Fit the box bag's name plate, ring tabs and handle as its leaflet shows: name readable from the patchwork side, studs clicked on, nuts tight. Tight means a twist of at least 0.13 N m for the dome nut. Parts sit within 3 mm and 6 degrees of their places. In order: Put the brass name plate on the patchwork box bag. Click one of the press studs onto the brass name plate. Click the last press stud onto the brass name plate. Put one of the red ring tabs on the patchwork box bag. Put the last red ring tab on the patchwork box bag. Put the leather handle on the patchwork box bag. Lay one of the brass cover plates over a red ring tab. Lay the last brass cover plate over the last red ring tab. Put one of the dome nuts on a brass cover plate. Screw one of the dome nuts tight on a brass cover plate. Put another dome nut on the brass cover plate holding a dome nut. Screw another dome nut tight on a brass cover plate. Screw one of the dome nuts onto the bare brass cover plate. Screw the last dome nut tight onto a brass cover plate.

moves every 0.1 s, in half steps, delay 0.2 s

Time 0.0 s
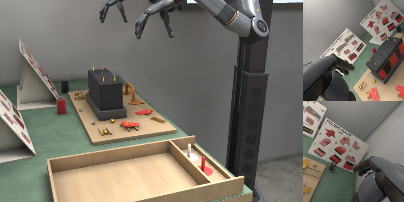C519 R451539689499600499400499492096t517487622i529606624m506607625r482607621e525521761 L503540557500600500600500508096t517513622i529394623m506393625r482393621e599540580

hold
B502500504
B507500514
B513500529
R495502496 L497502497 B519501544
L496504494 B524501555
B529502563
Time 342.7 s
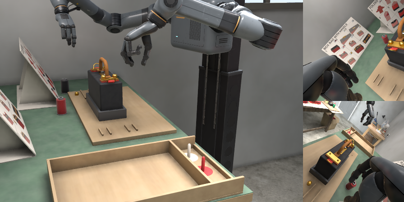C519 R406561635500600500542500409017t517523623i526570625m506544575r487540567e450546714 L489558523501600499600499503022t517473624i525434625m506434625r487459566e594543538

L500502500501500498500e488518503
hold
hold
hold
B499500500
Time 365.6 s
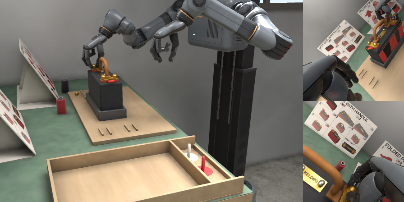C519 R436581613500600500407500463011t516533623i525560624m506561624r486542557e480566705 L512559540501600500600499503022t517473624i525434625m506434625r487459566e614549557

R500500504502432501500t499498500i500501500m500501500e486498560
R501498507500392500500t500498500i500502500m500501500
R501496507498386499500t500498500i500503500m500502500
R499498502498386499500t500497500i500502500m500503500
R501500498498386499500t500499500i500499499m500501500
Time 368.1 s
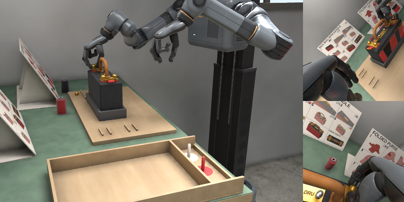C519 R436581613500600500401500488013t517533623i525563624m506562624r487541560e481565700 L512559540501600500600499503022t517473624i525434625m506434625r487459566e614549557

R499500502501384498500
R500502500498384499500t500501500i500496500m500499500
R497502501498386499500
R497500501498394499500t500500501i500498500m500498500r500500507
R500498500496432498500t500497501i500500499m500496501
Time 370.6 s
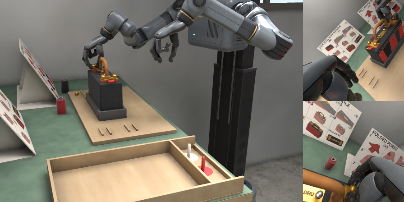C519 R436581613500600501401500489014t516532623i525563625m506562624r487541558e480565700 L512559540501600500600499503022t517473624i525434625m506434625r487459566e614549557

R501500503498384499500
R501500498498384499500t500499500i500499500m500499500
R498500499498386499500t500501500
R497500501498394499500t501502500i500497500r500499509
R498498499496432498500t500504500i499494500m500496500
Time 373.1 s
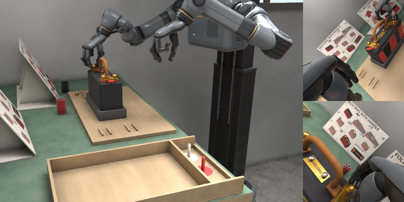C519 R436581614500600501426501433016t516532622i525565624m506563623r487540561e477562712 L512558541501600500600499503022t517473624i525434625m506434625r487459566e614549557

R497500501498394499500t501507499i500497500m500497500r500500502
R498498499496432498500t502518494i499492498m500492497r500501498
Rt503527489i499487496m500487495r500500497
Rt503526488i499488495r500500497
R503498499500508500500t503526488i499486495m500489495r500500497
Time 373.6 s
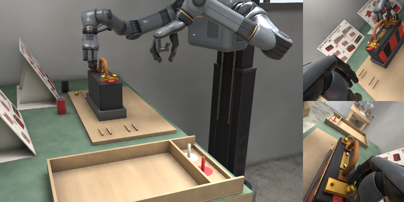C519 R436581614499600500512500401011t517535622i525563624m506561623r487541564e474555712 L512559540501600500600499503022t517473624i525434625m506434625r487459566e614549557

R503500499503548499500
R503500499503592499500r500500497
R503498499500610500500r500501497
R503498497499614502500e515532487
R502498496500614500500
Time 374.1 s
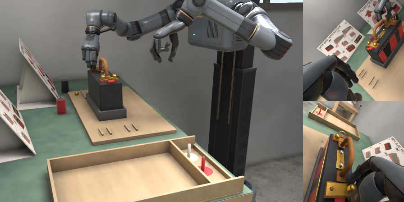C519 R436581614500600501476501403009t517536622i525563624m506560623r487541560e475557716 L512559540501600500600499503022t517473624i525434625m506434625r487459566e614549557

R501498498500606500500t504524490r500501498
R501498498501568503500
hold
Ri499488496m500490496
hold
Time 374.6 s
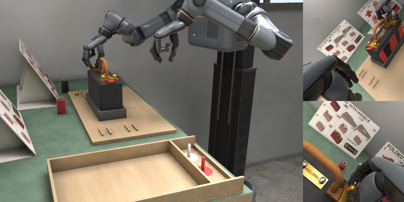C519 R436581613500600500408500461009t517536622i525562624m506560623r486542557e478563708 L512559540501600500600499503022t517473624i525434625m506434625r487459566e614549557

Rt503519493i499490497m500492497
Rt502518493
R497498501501526498500t501509497i500495499m500496499
R496498498501574498500t500501500i500499500m500499500
R498498499500552500500t500499500i500501500m500501500
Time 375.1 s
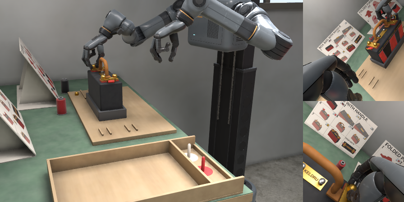C519 R436581613499600501407500462009t517536622i525563624m506561623r486542556e478563707 L512559540501600500600499503022t517473624i525434625m506434625r487459566e614549557

R499496502499468502500i500502500m500502500
R500496504500406500500t501499499i500503499m500502499e483492576
R499496506500386500500i500502500m500502499
R500498504500384500500i500499500
R500500500498384499500m500500501
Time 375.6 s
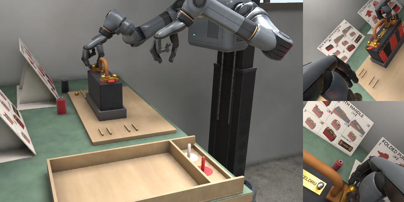C519 R436581613500600501408500460015t517532623i525565624m506563624r486542556e478563707 L512559540501600500600499503022t517473624i525434625m506434625r487459566e614549557

R499502497498384499500t500499501i500501500m500501501r500498510
R498502499498386499500t500506499i500498499m500498500r500498508
R497500501496410498500t502517495i500493498m500493497r500499505
R500498500496456498500t503528488i499486496m500487494r500501498
R503498499498488499500r500500497
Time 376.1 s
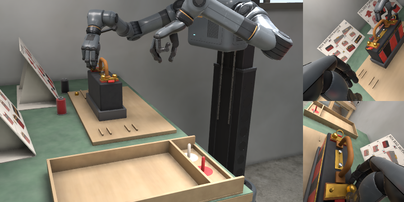C519 R436581614499600502492502400016t517533623i525566624m506564624r487540563e474556715 L512559540501600500600499503022t517473624i525434625m506434625r487459566e614549557

R503496497t503525489i499487496m500489496r500500497
R503496497500526500500t502522491i499488496m500490496r500500497
R503498497500572500500t503525489i499487496m500489496
R503498499500602500500r500501497
R503498497500612500500t504527488i499486495m500489495
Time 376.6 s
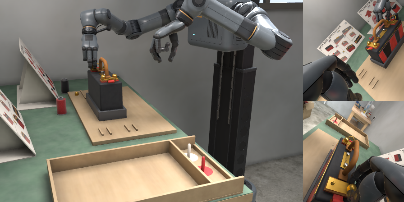C519 R435581614499600500504501400009t517536622i525563624m506561623r487541560e474555714 L512559540501600500600499503022t517473624i525434625m506434625r487459566e614549557

R502498496500614500500t503526489m500488495
R502498496499616502500t503525489i499486495r500501499
R500498496501616503500t501513495i499493498m500494498
R497498497502614501500t500501500i500501500m500501500r500500501
R498496499502562501500t500499500r500499501
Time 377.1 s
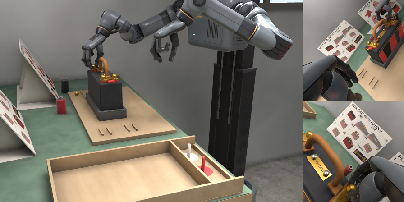C519 R436581613501600500416501446009t517536622i525563624m506560623r487542557e477561712 L512558540501600500600499503022t517473624i525434625m506434625r487459566e614549557

R500496500502470501500t500500499i500502500m500502499
R498496504500408500500t501500499i500503500m500502499
R499498506500388500500i500501500
R500498504500384500500i500499500
R500500500498384499500i500497500
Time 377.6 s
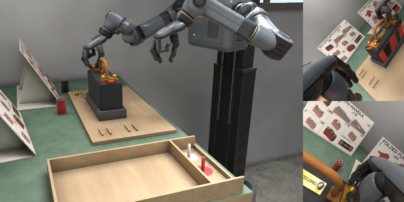C519 R436581613500600501408501460015t517532623i525565624m506563623r487542558e477562707 L512559540501600500600499503022t517473624i525434625m506434625r487459566e614549557

R498502499498384499500t500498501i500501501m500502502r500499509
R497502501498384499500t500505499i500499500m500499500r500499507
R497502501498412499500t501514495i500495498m500494498r500500503
R498498499496458498500t503526490i499487496m500487495r500500497
R501498498498488499500t503526489i499487496m500488495r500500497
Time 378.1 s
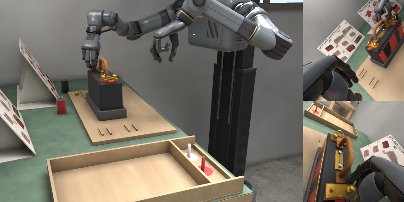C519 R436581614499600501493501400016t517533623i525566624m506565624r487540564e474555715 L512559540501600500600499503022t517473624i525434625m506434625r487459566e614549557

Rt503525489r500500497
R502498496500524500500t503526489i499487496m500489496r500500497
R503498497501568498500
R504500500501600498500r500501497
R503500497500612500500m500489495
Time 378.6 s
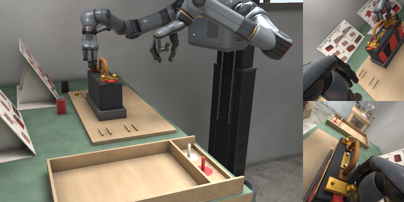C519 R435581614499600500504500400009t517536622i525563624m506561623r487541560e474555714 L512559540501600500600499503022t517473624i525434625m506434625r487459566e614549557

R502500496500614500500t503524489
R502500496500614500500
R501498498501594503500t502523490i499488496m500490495r500501499
R499498497501548503500
R498498499500514500500
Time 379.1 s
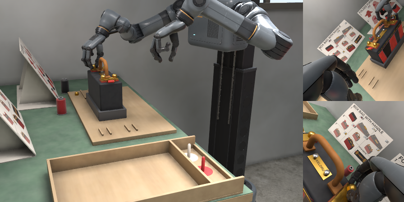C519 R436581613500600500417500444009t517536622i525564624m506561623r487542557e476561712 L512558540501600500600499503022t517473624i525434625m506434625r487459566e614549557

hold
Rt503520492i499490497m500491496
R498498499501522498500t501511496i500495498m500495498
R498498499501568498500t500501500i500499500m500499500
R498498499502558501500t500499500i500501500m500501500
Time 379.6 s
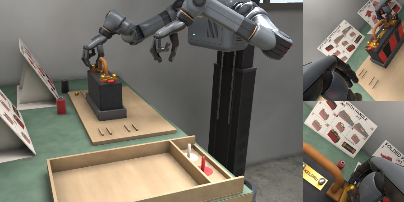C519 R436581613500600500407500463009t517537622i525564624m506561623r486543556e477562708 L512558540501600500600499503022t517473624i525434625m506434625r487459566e614549557

R497496501502478501500t500499500i500502500m500502500
R498496504500410500500t500500499i500503500m500503500e484490574
R499498506498388499500i500501500
R499500506498384499500i500499500
R499500502498384499500t500502499i500498500m500499500
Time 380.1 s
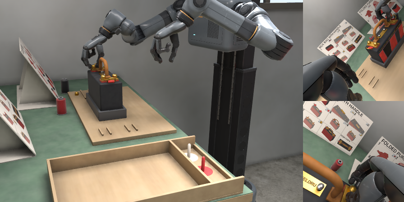C519 R436581613500600501407501462016t517532623i525566624m506563624r486543556e477561707 L512559540501600500600499503022t517473624i525434625m506434625r487459566e614549557

R499500497498386499500t500497501i500502501m500501501r500498511
R499502497498388499500t501501500i500499500m500499500r500498510
R498500499498406499500t501510498i500496499m500496499r500499506
R500498500496448498500t503522493i499489497m500490496r500501498
Rt503528488i499486495m500487494r500500497
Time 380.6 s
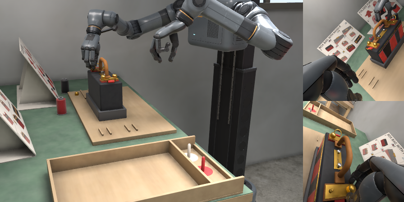C519 R435581613499600502489502401018t517531623i525567625m506565624r487540564e474554716 L512559540501600500600499503022t517473624i525434625m506434625r487459566e614549557

Rr500500497
R503498497500516500500t503526489i499485495m500490496r500500497
R503498499500558500500
R503498499502596501500t505526488r500500497
R505500498500610500500r500501497
